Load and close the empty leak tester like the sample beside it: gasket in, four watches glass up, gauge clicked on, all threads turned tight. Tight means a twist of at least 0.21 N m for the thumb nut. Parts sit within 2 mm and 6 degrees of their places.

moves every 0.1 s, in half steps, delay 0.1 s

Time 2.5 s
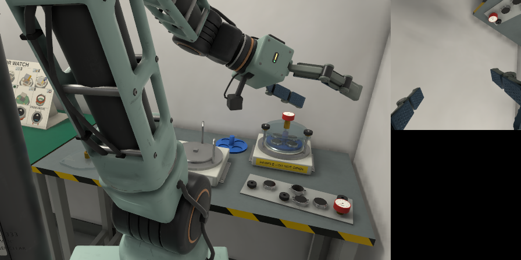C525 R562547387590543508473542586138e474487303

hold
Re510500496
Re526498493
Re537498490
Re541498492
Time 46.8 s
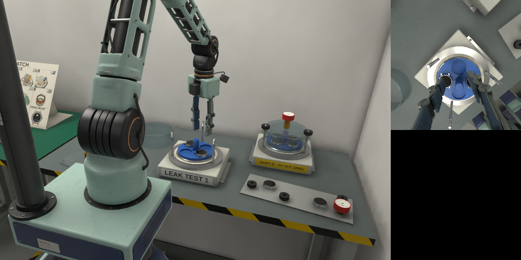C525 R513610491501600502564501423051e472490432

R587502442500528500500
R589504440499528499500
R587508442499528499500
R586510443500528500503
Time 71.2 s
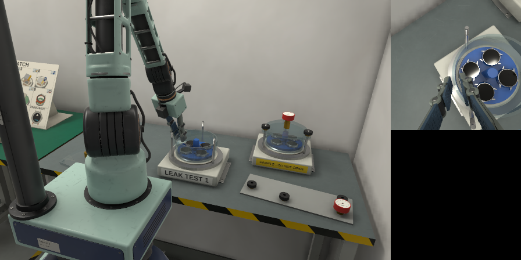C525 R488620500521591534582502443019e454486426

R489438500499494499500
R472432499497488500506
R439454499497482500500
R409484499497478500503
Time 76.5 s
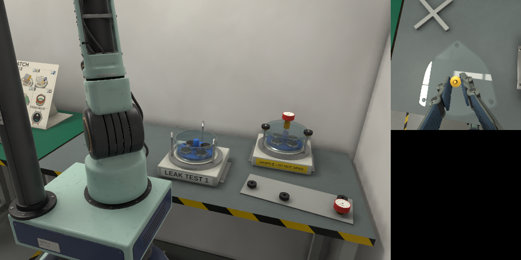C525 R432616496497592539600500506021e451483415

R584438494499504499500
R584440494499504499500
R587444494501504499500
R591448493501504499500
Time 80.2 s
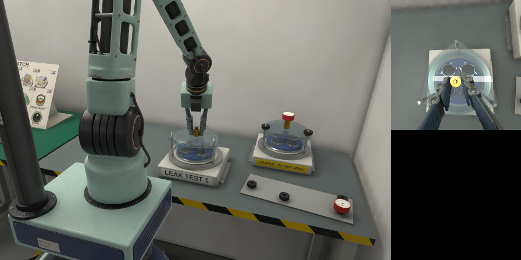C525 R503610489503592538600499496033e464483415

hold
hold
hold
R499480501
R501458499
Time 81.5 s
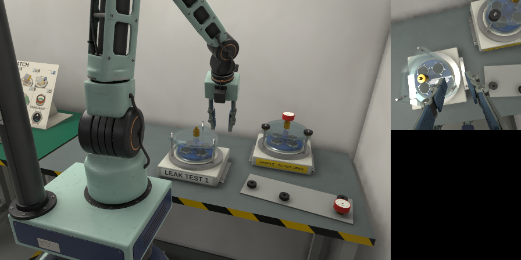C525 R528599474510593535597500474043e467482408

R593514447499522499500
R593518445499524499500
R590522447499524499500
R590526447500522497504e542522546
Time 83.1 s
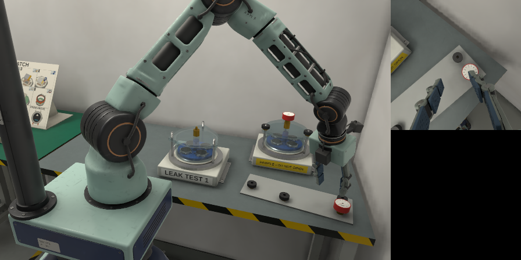C525 R605627428532592524560500420059e515510428

R525510488502508496500
R507504496
hold
hold
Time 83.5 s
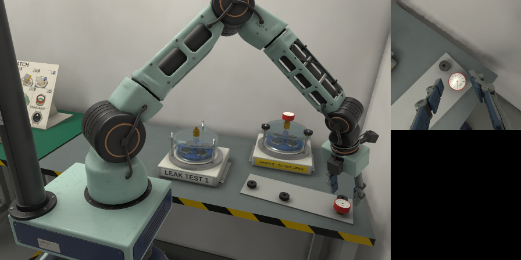C525 R608628426534591523558500418059e517512428

R500510503500502500500
R500524503
R500534500500502500500
R500536500
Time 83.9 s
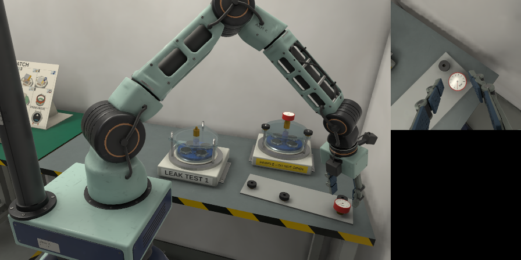C525 R609631426534591523557500418059e519514428

R500532500
R500526500
R500516500
R500506500
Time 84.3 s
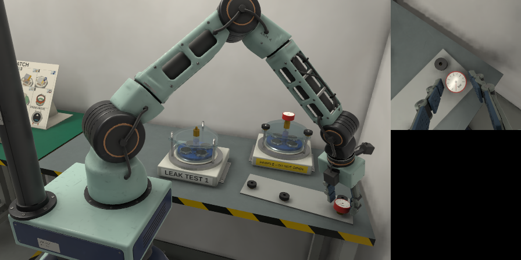C525 R609638426534591523556500417059e522516427

hold
hold
R500500500500500500474
hold
hold
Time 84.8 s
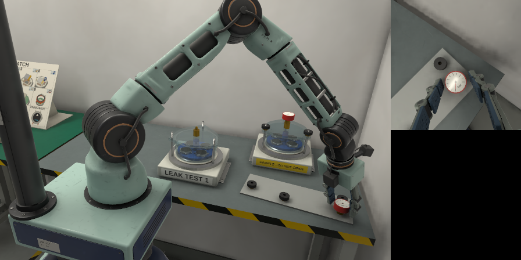C525 R609638426534591523556500417053e522516427

hold
hold
hold
hold
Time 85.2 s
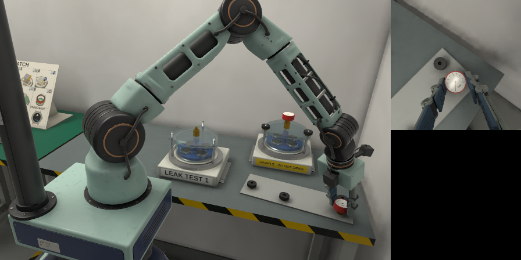C525 R609638426534591523556500417042e522516427

hold
R496482504
R484464509
R458450525
R436448537500498500500
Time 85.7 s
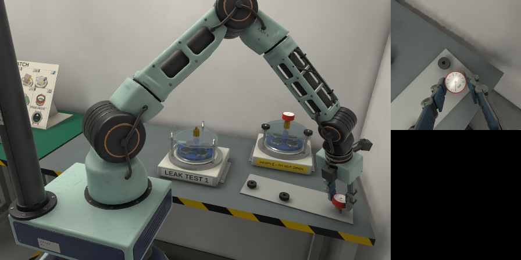C525 R604632429534591523556500417042e516511428

R423448546499496501500e424444515
R419448547499496501500e420446514
R417448549e418448505
R417448549500496503500e415450496
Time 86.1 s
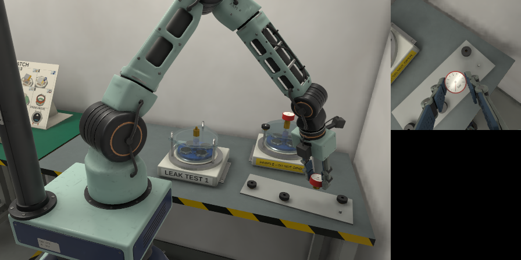C525 R585619441534591524558499419042e499498430

R419448547e415456491
R417446549501496501500e413458485
R419448547500496500500e415462478
R417448549
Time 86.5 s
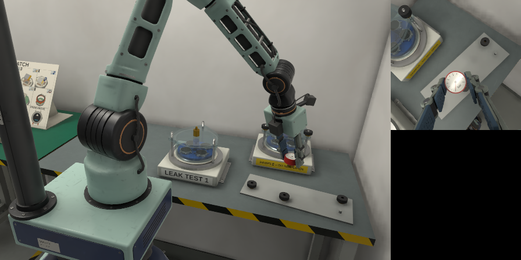C525 R569609450533591525561500420042e480489426

R417450549499498501500
R416452550500496503500
R414460551500496503500
R411466551e465480423
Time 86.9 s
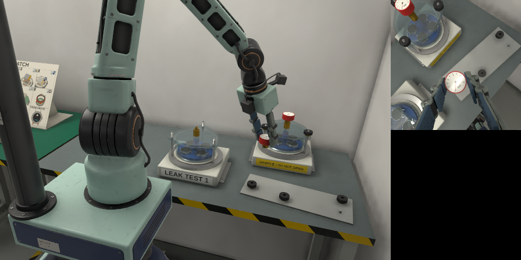C525 R551600460531591526562501422042e464483415

R408474554500496500500e487484414
R410478553500496500500
R406488554500496503500
R406492554
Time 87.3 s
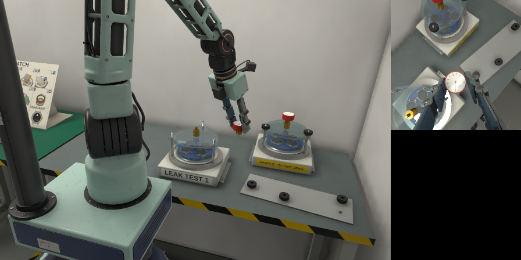C525 R531596472530592526565500424042e463480400

R406496554499498501500
R407500553500496500500
R410500553501496501500
R416502547
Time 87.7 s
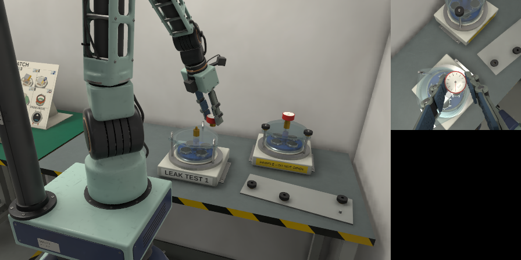C525 R508595485530592527566500425042e462480400

R440510536501498501500
R468520518
R487514507501498501500
hold
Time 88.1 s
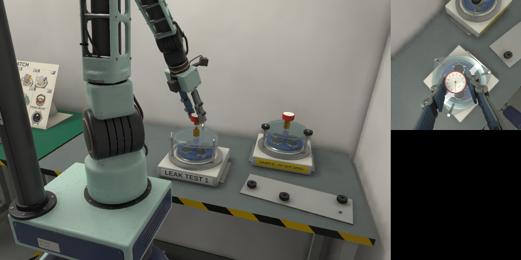C525 R502598489529592527567501426042e459481405

hold
hold
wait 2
R501506501
R503512500501500499500
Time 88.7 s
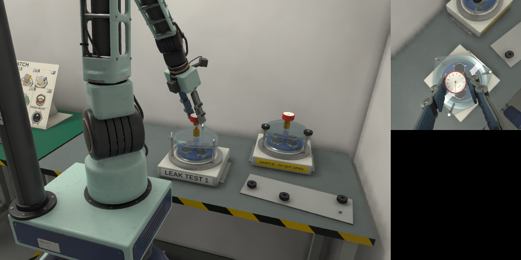C525 R502598489529592527567501426042e458481405

R501514501
R500512500
R500514500
R500516500
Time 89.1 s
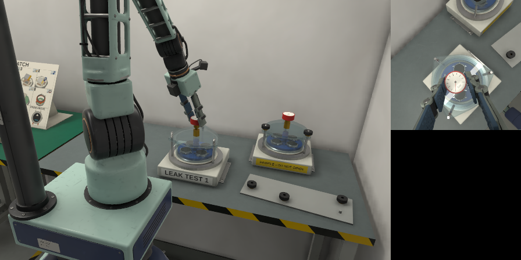C525 R502601489530591528567501426042e457481408

R501512499
hold
hold
R500508500
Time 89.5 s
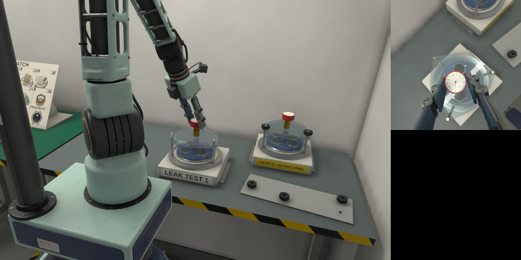C525 R502602489530591528567501426042e456481409

R501512501
R501514501
R501518501
R501520501
